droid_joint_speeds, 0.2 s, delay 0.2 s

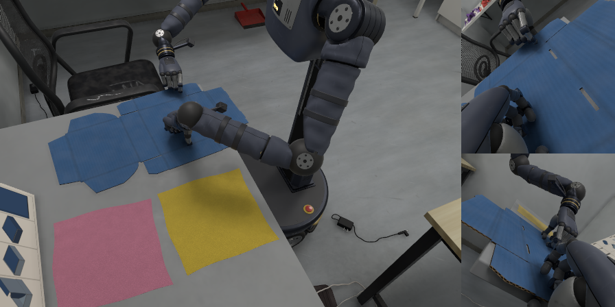R joints 22 53 -55 90 134 -51 -103, 401 -153 790, 3 53 -85, 5 85 53, 22, tips 17 21 106, 17 73 107, 6 43 74, -10 40 66, -22 39 60. L joints 26 27 -43 99 62 -70 -43, 445 57 798, 0 -1 -100, -12 99 -1, 21, tips 17 -22 106, 17 -72 107, 6 -44 74, -10 -40 66, -22 -39 60. Torso joints 724. Base. Camera 621 798 1633, -27 -58 -77, -93 36 6

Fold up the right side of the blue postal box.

[0.01, 0.03, 0.01, 0.06, -0.01, 0.02, 0.06, 0.78, 0.000, 0.000, 0.000, 0.000, 0.000, 0.000, 0.000, 0.000, 0.000, 0.000, 0.000, 0.000, 0.000, 0.000, 0.000, 0.00, 0.00, 0.00, 0.00, 0.00, 0.00, 0.00, 0.77, 0.000, 0.000, 0.000, 0.000, 0.000, 0.000, 0.000, 0.000, 0.000, 0.000, 0.000, 0.000, 0.000, 0.000, 0.000, 0.000, 0.000, 0.000, 0.00]
